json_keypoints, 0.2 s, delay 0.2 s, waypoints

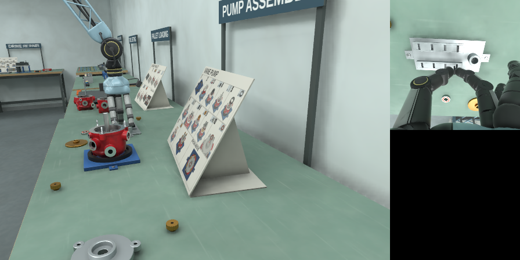R 641 109 53, 1 0 -100, -9 -100 0, 1, tips 0 -15 176, 30 118 162, 0 10 178, -30 116 164. Base. Camera 437 -1064 338, 40 87 -28, 90 -42 -2
{"arm": {"points": [639.4, 108.5, 173.4, 642.0, 119.3, 53.4, 639.9, 97.9, 53.4], "thumb": [0.0, -14.6, 175.6], "index": [30.3, 118.0, 161.9], "middle": [0.0, 10.2, 177.5], "ring": [-30.3, 116.4, 164.1]}, "base": [0.0, 0.0, 0.000]}

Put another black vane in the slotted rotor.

{"arm": {"points": [640.9, 106.4, 183.3, 642.4, 116.2, 63.3, 640.6, 96.2, 63.3], "thumb": [0.0, -11.5, 174.6], "index": [30.3, 115.2, 164.3], "middle": [0.0, 8.7, 177.1], "ring": [-30.3, 118.9, 161.6]}, "base": [-0.2, 0.0, 0.000]}
